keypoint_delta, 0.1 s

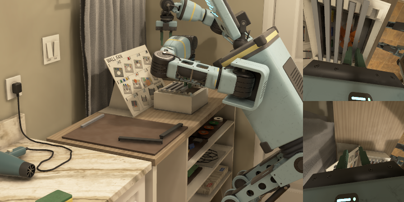R 79 441 2589, -1 100 1, 99 1 -10, 32. L 177 589 2268, 1 100 1, 89 -1 -46, 11. Base. Camera 706, 0 28 96, 100 0 0

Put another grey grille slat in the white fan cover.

R500500500 L497503495494500510513500500 B500500500
